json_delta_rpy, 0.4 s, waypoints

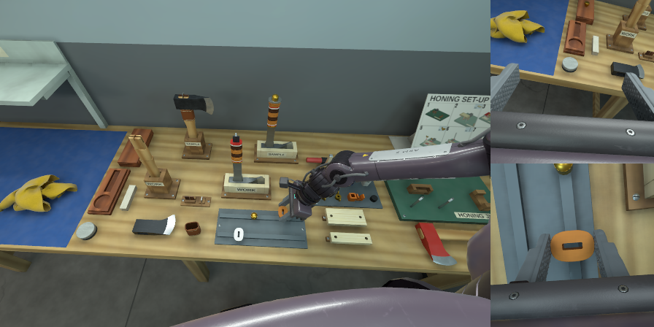R 428 -217 61, 12 39 -91, 95 -30 0, 44. L 265 541 304, 88 -24 -42, -22 -97 10, 110. Base. Head -13 52. Camera 127 -16 760, 60 -14 -79, -22 -97 0

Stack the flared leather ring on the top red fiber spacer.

{"right": {"position": {"x": 34.3, "y": 36.2, "z": 98.9}, "rotation": {"roll": -0.2, "pitch": 0.0, "yaw": -24.1}, "grip": 0.36}, "left": {"position": {"x": -0.3, "y": 0.1, "z": 0.0}, "rotation": {"roll": 0.0, "pitch": -0.1, "yaw": 0.0}}, "base": {"forward": -0.2, "left": 0.0, "turn_left": 0.0}}
